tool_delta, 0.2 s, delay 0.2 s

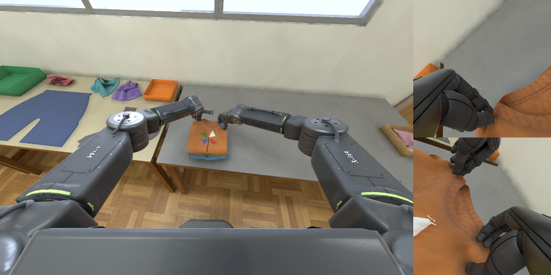R 90 602 508, 0 100 0, -42 0 91, 30, tips 13 18 104, 18 61 105, 3 61 105, -10 61 102, -24 63 92. L -42 587 550, 0 100 -3, -1 -3 -100, 0, tips 13 -33 105, 17 -42 106, 3 -41 105, -10 -38 102, -23 -40 92. Base. Head 0 54. Camera 1461, 0 82 58, 100 0 0

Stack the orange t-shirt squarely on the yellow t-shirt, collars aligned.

R503510500500500500500t500500500i500500500m500500500r500500500l500500500 L494493500506500500500t501484494i499510496m501504498r500500500l500500500 B500500500
